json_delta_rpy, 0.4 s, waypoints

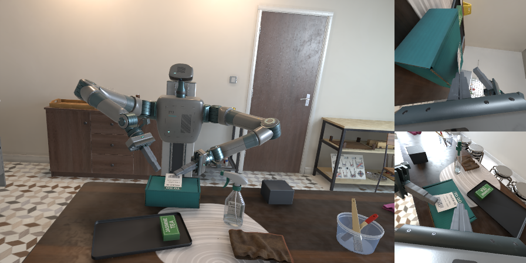R 705 -92 154, 41 58 -71, 81 -58 0, 0. L 642 -3 103, 58 -78 -22, 34 -1 94, 0. Base. Camera 1803 -10 617, -96 7 -25, 6 100 7

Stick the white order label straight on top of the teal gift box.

{"right": {"position": {"x": 0.1, "y": -0.4, "z": -0.1}}, "left": {"position": {"x": -0.3, "y": -0.1, "z": -3.0}}}
